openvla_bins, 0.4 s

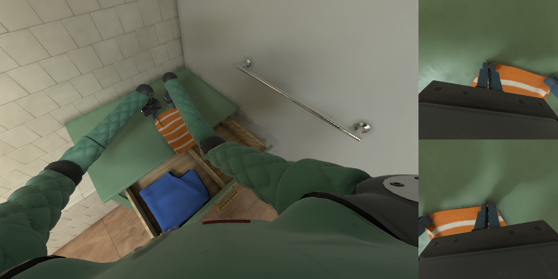R -227 -222 1076, -5 51 86, 74 -56 37, 4. L -343 -137 1018, -4 51 86, 75 -56 37, 4. Base. Camera 1606, 0 -56 -83

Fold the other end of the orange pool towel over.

130 125 121 134 123 132 0 129 125 122 133 123 132 0 128 128 128
